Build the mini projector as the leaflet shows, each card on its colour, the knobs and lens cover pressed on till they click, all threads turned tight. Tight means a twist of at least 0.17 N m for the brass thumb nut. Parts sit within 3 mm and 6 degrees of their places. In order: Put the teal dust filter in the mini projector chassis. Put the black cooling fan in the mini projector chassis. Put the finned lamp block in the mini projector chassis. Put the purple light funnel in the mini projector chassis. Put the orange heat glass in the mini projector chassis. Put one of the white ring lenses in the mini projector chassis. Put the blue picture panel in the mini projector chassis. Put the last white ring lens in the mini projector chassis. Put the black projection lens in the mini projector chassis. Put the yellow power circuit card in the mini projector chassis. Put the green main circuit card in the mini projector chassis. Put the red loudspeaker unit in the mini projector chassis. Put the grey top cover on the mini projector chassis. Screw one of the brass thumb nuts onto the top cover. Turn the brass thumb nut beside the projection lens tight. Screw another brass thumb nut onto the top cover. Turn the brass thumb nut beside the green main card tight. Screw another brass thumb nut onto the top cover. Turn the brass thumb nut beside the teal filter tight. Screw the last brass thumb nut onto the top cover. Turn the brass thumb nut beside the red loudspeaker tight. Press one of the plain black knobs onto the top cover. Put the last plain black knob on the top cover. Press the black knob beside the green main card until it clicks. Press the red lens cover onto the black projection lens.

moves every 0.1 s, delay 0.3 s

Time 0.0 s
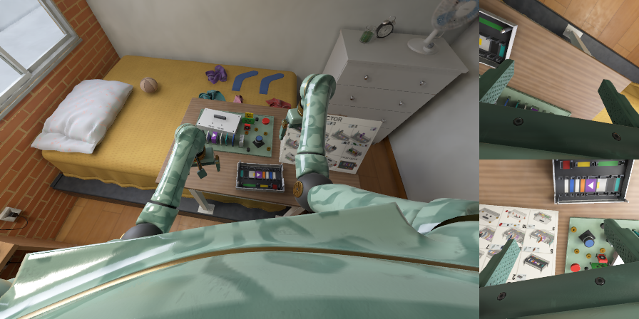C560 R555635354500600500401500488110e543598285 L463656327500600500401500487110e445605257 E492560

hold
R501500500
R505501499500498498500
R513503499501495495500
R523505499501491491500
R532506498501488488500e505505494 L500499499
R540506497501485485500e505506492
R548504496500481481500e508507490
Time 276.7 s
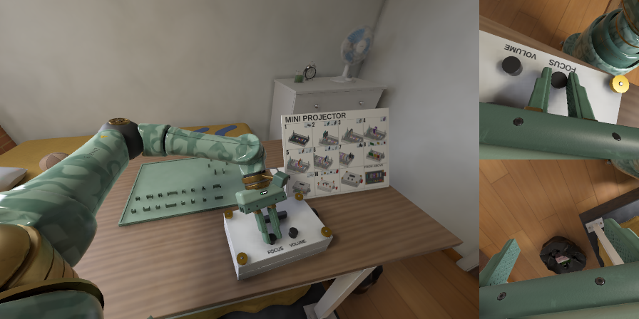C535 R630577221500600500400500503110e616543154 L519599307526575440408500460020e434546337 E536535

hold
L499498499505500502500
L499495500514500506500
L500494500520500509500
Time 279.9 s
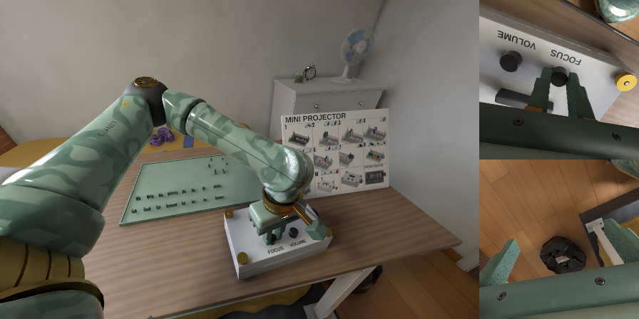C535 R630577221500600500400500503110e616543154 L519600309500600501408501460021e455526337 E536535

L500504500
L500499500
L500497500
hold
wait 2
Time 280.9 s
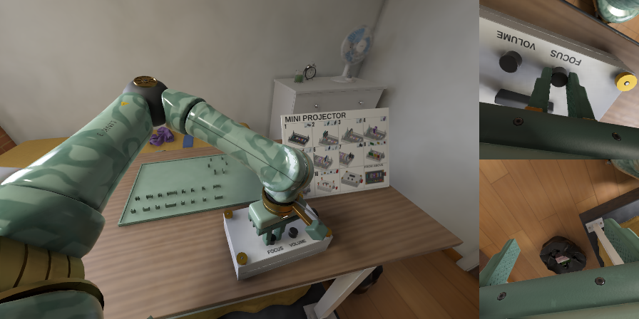C535 R630576221500600500400500503110e615543154 L519600308500600500408500460020e455525336 E536535

L499499499
L499489500
L496479502
L482479510500504500500
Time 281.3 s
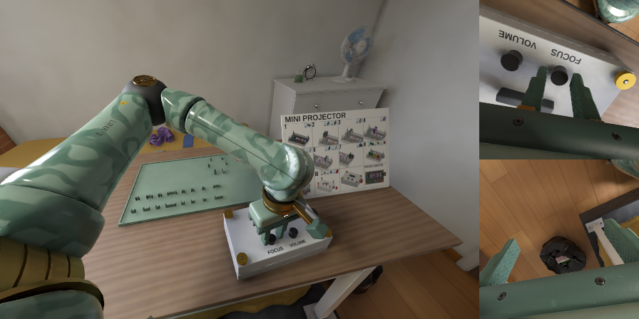C535 R630577221500600500400500503110e615543154 L519599308500600500408500460030e455525336 E536535

L466485520500508500500
L454493528500511500500
L449498531500514501500
L447500532500516501500
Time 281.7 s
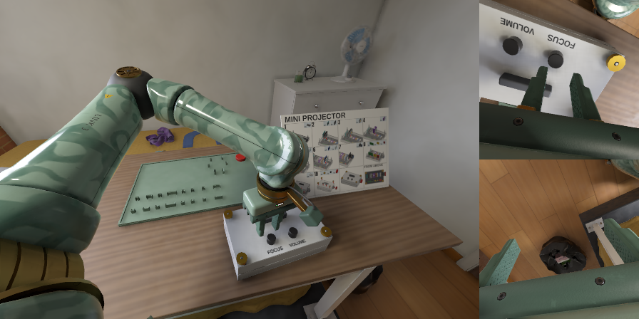C535 R630577221500600500400500503110e615543154 L514592311500600500407500464030e450521336 E535535

L446500532500516501500
L445500533500515501500
L445500533500515501500
L446501533500515501500
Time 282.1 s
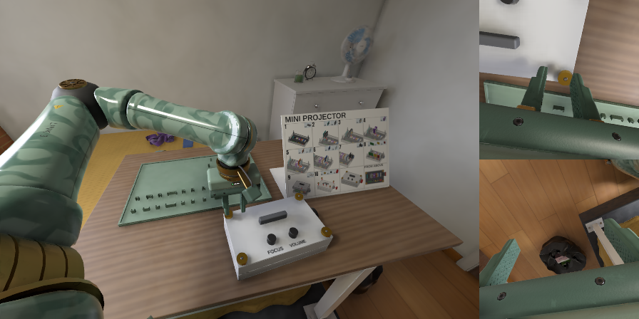C535 R630577221500600500400500503110e615543154 L493591324501600500401501483030e425526334 E536535

L447502532501515501500
L448506531501515500500
L452512529500515501500
L464523522500513501500
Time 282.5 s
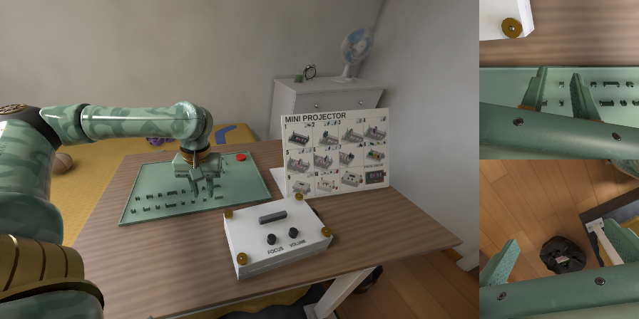C535 R630577221500600500400500503110e615543154 L471591338501600500400501505030e402534324 E536535

L478531514501511501500
L488532507501509501500
L495525503501507500500
L498514501
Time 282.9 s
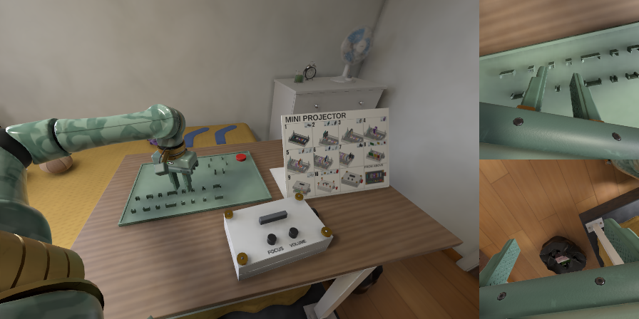C535 R630577221500600500400500503110e616543154 L454598348501600499403501524030e391540314 E536535

L499504500500501500500
hold
hold
hold
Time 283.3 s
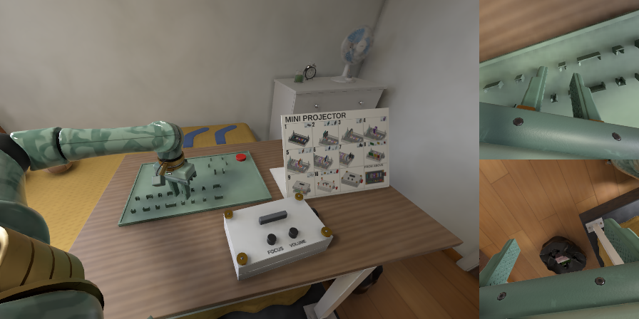C535 R630577221500600500400500503110e615543154 L452607350500600500405500532030e390542313 E536535

B500499504
B500497512
B500495521
B501493529
B501491537
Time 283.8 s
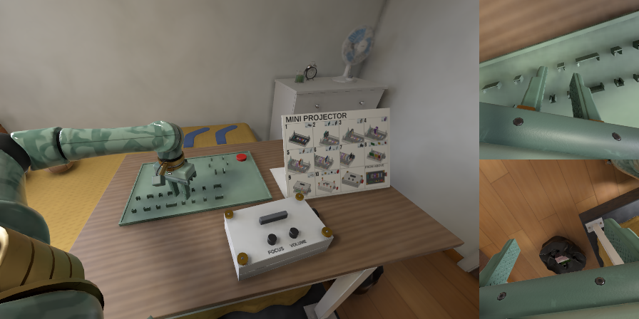C535 R630577221500600500400500503110e615543153 L452607350500600500405500532030e391542314 E536535

B501489545
B501488553
B501486559
L500500500 B502484565
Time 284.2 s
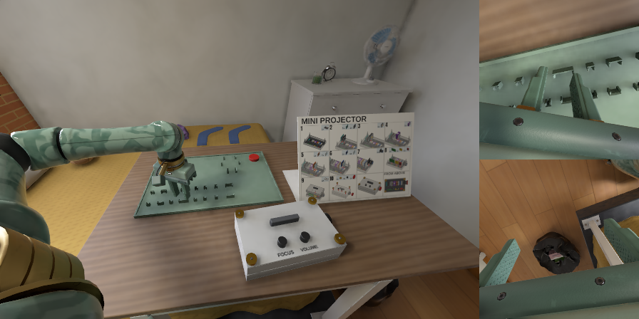C535 R630577221500600500400500503110e614543152 L452607350500600500405500532030e391542315 E536535

B502483570
B502482575
B502481579
B502481582
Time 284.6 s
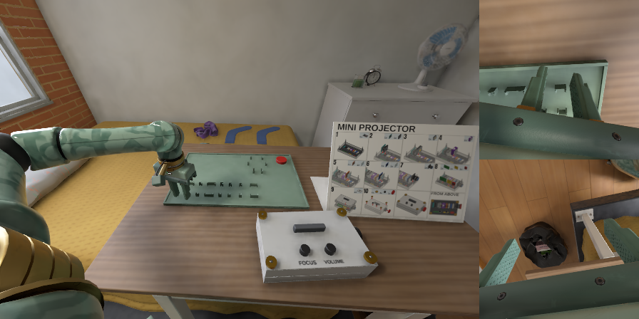C535 R630577221500600500400500503110e613543151 L452607350500600500405500532030e392542316 E536535

B503480584
B503480586
B503480585
B502480584
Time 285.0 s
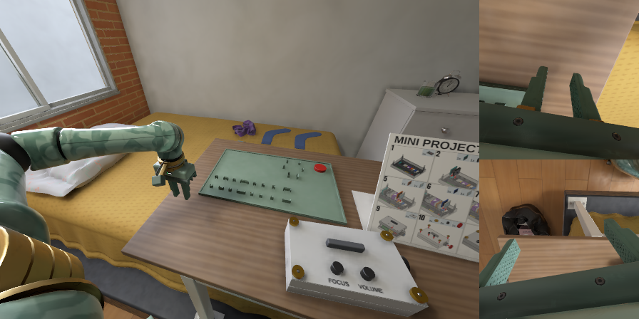C535 R630577221500600500400500503110e613543150 L452607350500600500405500532030e393542317 E536535

B502480584
B502481581
B502481577
B502482573
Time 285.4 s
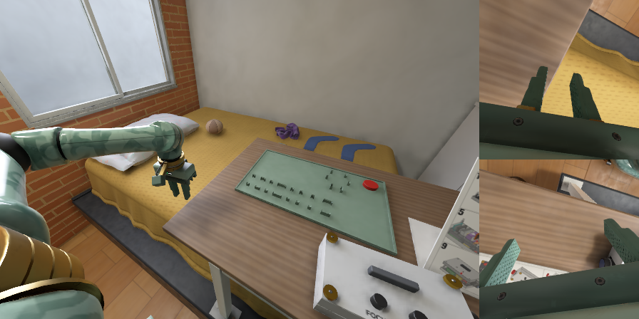C535 R630577221500600500400500503110e613543150 L452607350500600500405500532030e393542317 E536535

B502484568
B502485563
B501487557
B501488550
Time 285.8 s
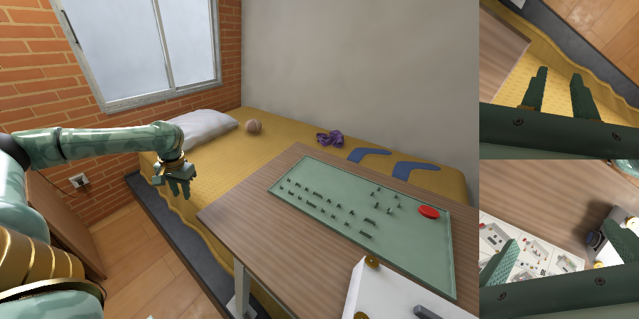C535 R630577221500600500400500503110e613543151 L452607350500600500405500532030e392542316 E536535

B501490542
B501492533
B500494526
B500496518
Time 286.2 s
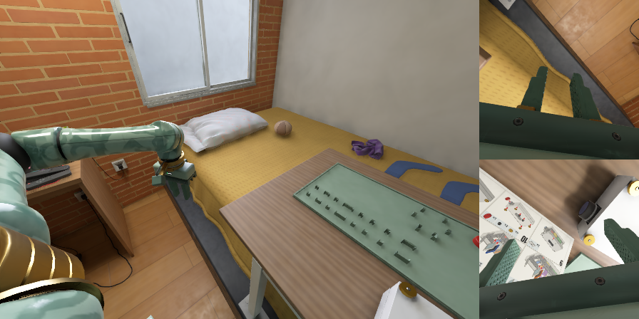C535 R630577221500600500400500503110e614543152 L452607350500600500405500532030e391542315 E536535

B500498509
hold
hold
hold
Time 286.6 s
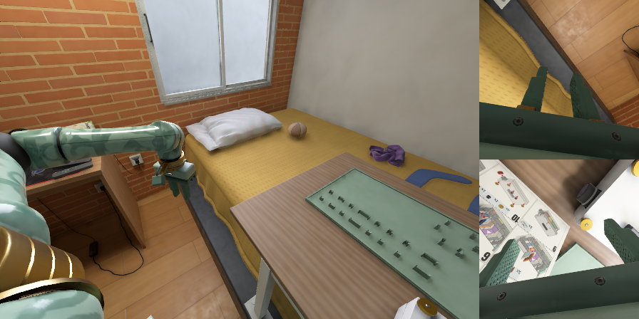C535 R630577221500600500400500503110e615543154 L452607350500600500405500532030e391542314 E536535

hold
E489500
E466500
E432499
E399499
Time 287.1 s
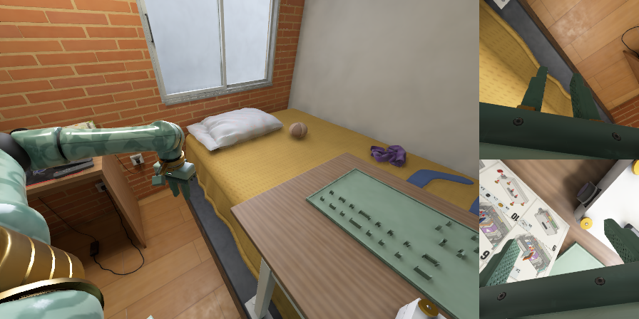C535 R630577221500600500400500503110e615543154 L452607350500600500405500532030e390542313 E536535

E371499
E356499
E354499
E366499
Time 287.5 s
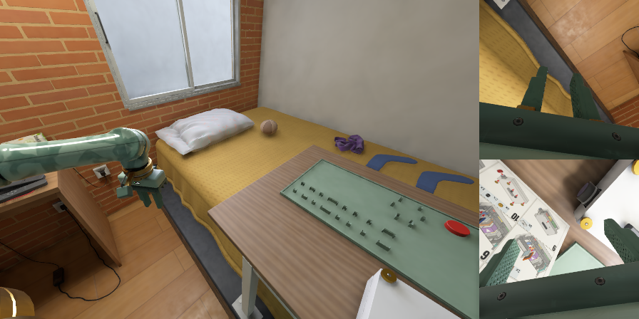C535 R629577250500600500402500481110e629543181 L426607336500600500401500510030e374542287 E523535

E390499
E424499
hold
hold
